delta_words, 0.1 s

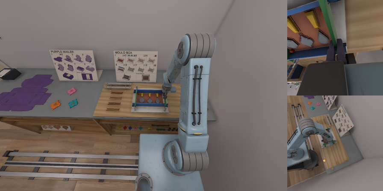R 177 650 488, 0 100 -1, 100 0 -3, 5. Base. Head 1 54. Camera 741, 0 80 59, 100 0 0

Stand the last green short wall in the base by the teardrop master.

R down 5 close 5 B500500500
